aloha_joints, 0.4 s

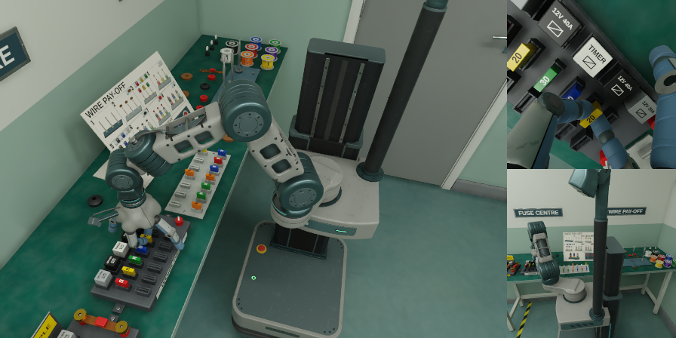R joints 22 43 24 101 4 56 112, 367 -422 66, -4 -1 -100, -100 0 4, 1, tips 0 -10 155, 97 0 156, 0 9 156, -97 0 155. Torso joints 523. Base. Camera 839 -46 869, -70 -14 -70, -24 97 5
[0.379, 0.754, 0.418, 1.757, 0.066, 0.977, 1.958, 0.00, 0.000, -0.010, 0.155, 0.097, 0.000, 0.156, 0.000, 0.009, 0.156, -0.097, 0.000, 0.155, 0.523, 0.000, 0.000, 0.000]

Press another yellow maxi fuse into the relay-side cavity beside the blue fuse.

[0.378, 0.754, 0.438, 1.765, 0.065, 0.955, 1.960, 0.00, 0.000, 0.016, 0.137, 0.097, 0.000, 0.156, 0.000, -0.030, 0.122, -0.097, 0.000, 0.155, 0.522, 0.000, 0.000, 0.000]
